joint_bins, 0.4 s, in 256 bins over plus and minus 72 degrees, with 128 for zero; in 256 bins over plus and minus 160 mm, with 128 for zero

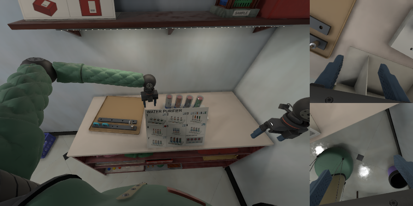R joints 103 99 -113 138 -99 84 -141, 438 -500 316, 0 0 -100, 0 -100 0, 110. L joints 84 41 -104 114 78 -76 93, 665 107 214, 0 0 -100, 30 -95 0, 62. Torso joints 857. Base. Head 7 47. Camera 140 6 816, 67 8 -74, 12 -99 0

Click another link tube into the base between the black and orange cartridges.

128 128 128 128 128 128 128 255 126 145 124 135 123 133 112 144 127 128 128 128 128 128
